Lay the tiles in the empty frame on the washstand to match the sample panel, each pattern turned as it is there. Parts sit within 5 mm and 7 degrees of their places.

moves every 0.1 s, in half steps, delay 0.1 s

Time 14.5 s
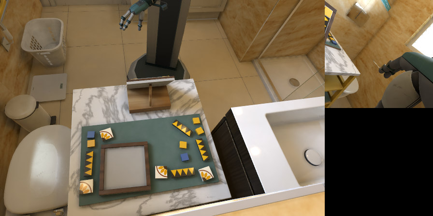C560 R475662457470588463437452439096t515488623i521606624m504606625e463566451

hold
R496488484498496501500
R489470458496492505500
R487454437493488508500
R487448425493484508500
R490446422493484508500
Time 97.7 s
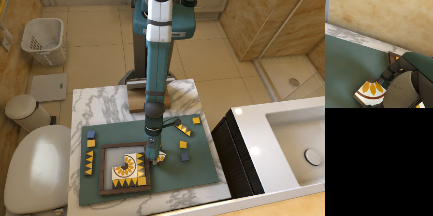C560 R511697304521598499473504404030t515515624i515575625m507544563e504580393

R506500500504470520500
R506500498504470520500
R506500498502470518500
R506500500500470519500
R504500501500470519500
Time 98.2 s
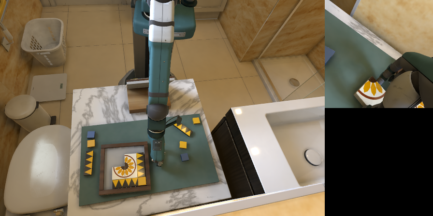C560 R512697304503600504498505400030t516515624i515575625m507544563e506581393

R504500501497472518500
R504502501497472518500
R505502503498470520500
R505502503496470520500
R505502503494472519500
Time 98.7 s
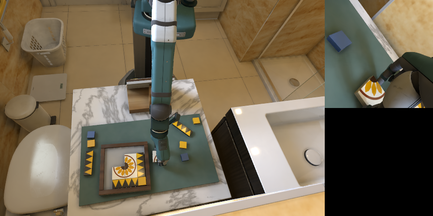C560 R512697304482598500527504404030t516515624i515575625m507544563e507580393

R505502503494472519500
R506502504494472519500
R504502505492472520500
R503502503490474520500
R501504504487474519500
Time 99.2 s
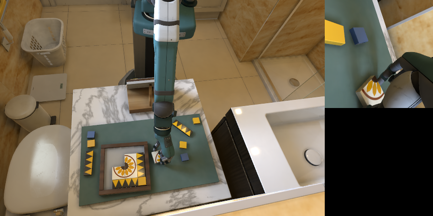C560 R512697304467593485551505414029t516515624i515575625m507544563e508579394

R501504504489478516500
R499502503499496503500
R497500499508516487500
R497500497513524481500
R496496495513524481500
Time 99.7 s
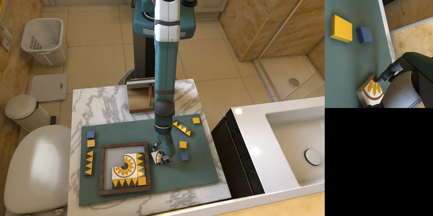C560 R513697304465592482554504416029t515516624i515575625m507544563e509579394

R495482497507516489500
R491466499503506495500
R472452497500506500500
R447446492500510500500
R425458491500512500500
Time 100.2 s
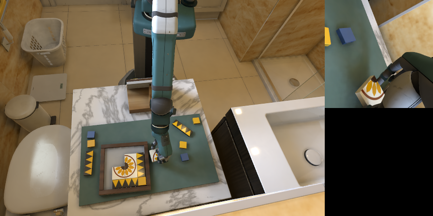C560 R508689304470595490543505410029t515515624i516575625m507544563e507576396

R412474489500514500500
R407488486500516500500
R406498489500516500500
R404504489501514502500
R408512490501514502500
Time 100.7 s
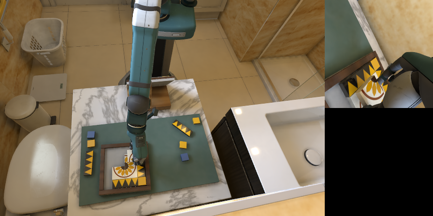C560 R487684301469595494531505405029t515515624i516575625m507544563e497574397

R428522492498512501500
R452524495498508501500t499508499m500501500
R476516497
R492506501
hold
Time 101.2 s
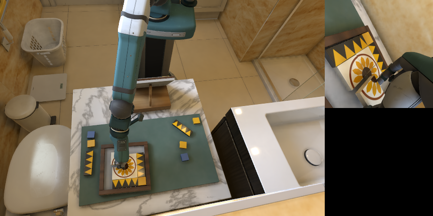C560 R471689299468595497523505403030t514516624i516575625m507545563e490580394

hold
R500506500501498502500
R502510499499496503500
R504508499490498503500
R504504501482498504500
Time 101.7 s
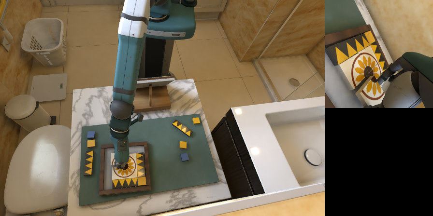C560 R471690299467594495525504403030t514516624i516575625m507545563e490581394

R506508504476500504500
R506514504472500505500
R503512503476500504500
R499508504482502502500t501506499i500494499
R499504503490500501500t500502500i500498500
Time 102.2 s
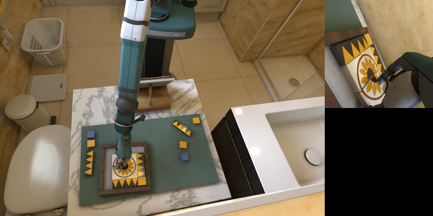C560 R472693299464590475525484404030t514516624i516575625m507545563e490580394

Rt500499500i500501500
R500500500500500500500t500497500i500503500
Rt500496500i500504500
hold
hold
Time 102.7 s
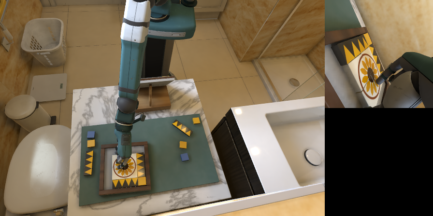C560 R472693299463589473525481405033t514513624i515578625m507545563e490581394

hold
hold
Rt500498500
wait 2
R500484500502500499500
R496470501505502496500t501498500
R484466503512508492500t501501500i500501500m500499504
R468472504521514487500t501502500m500498507
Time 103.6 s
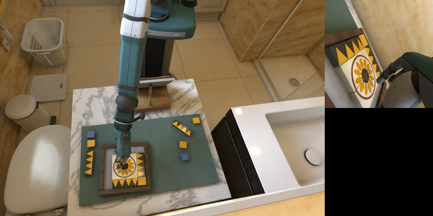C560 R471689300465590476523483404037t514510624i515580625m507545563e490578395

R453478509522518484500m500498507
R444484514520522485500i500501500m500499507
R435490515518524484500
R434496515518526484500m500500503
R434500517516526484500m500501502
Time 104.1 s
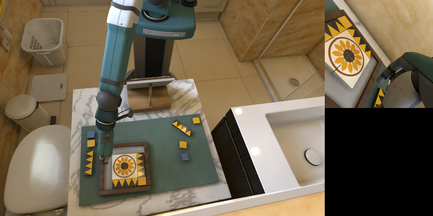C560 R457685303477597500502500400035t515512624i515581625m507543573e485576398

R436504517514526485500
R442506515514526485500
R447508513511526484500
R455512510510528484500
R463516508510528484500
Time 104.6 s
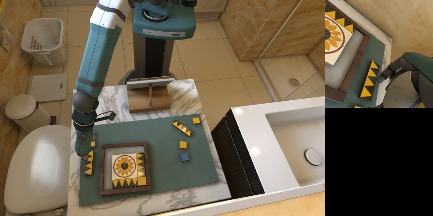C560 R444686308492599515481513403035t515512624i515581625m507544574e476582397

R472518505508528485500
R482518504506526485500
R490510503503516491500
R496502501501506497500
R498500501
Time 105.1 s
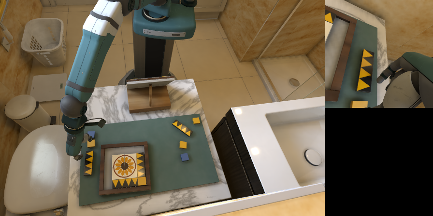C560 R438690309509597522461524411035t515512624i515581625m507544574e472589396

hold
R500502500
R501512502
R501522502
R501524502
R502518499
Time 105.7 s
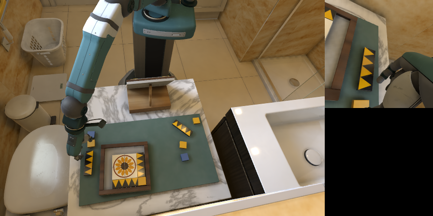C560 R438693310509597522461524411035t515512624i515581625m507544574e472590395

R507510502500498500500
R513502502
R518500503500498500500
R520500502500498500500
R520500502500496500500
